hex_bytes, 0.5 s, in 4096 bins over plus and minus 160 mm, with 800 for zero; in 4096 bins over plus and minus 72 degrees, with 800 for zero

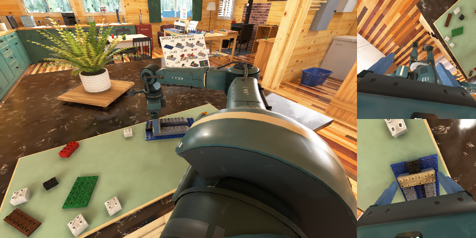R -96 403 552, 0 100 0, -14 0 99, 104. L -326 -30 -110, 0 100 0, 44 0 90, 110. Base. Head -64 35. Camera 457, 0 57 82, 100 0 0

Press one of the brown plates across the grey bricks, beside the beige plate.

AF654470F7FF8036D4000800800800800800800000800800800800800
